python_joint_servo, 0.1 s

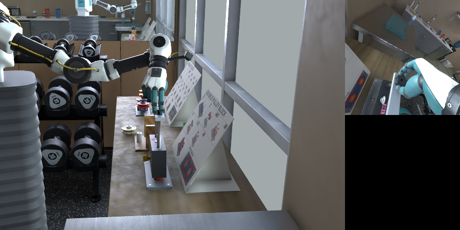R joints 57 22 48 -27 -111 91, 510 -541 273, 0 -1 -100, -49 -87 0, 27, tips 15 25 124, 25 67 126, 6 67 126, -10 42 56, -22 42 51. Torso joints 447. Base. Camera 60 -1771 661, 36 88 -30, 93 -37 2
arm.servo_j([0.989, 0.392, 0.838, -0.463, -1.935, 1.590])
arm.gripper.move(0.027)
arm.move_thumb(0.015, 0.025, 0.124)
arm.move_index(0.025, 0.067, 0.126)
arm.move_middle(0.006, 0.067, 0.126)
arm.move_ring(-0.010, 0.042, 0.056)
arm.move_little(-0.022, 0.042, 0.051)
torso.move(0.447)
base.move(0.000, 0.000, 0.000)

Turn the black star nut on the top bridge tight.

arm.servo_j([0.993, 0.391, 0.831, -0.461, -1.940, 1.594])
arm.gripper.move(0.034)
arm.move_thumb(0.015, 0.020, 0.124)
arm.move_index(0.025, 0.071, 0.126)
arm.move_middle(0.006, 0.071, 0.126)
arm.move_ring(-0.011, 0.042, 0.056)
arm.move_little(-0.021, 0.041, 0.051)
